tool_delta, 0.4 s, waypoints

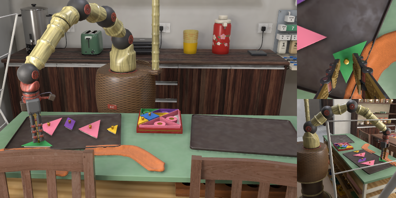R -479 627 1194, 1 100 1, 42 1 -91, 30. Base. Camera 675, 0 36 93, 100 0 0

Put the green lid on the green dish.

R500500511500499499470 B500500500
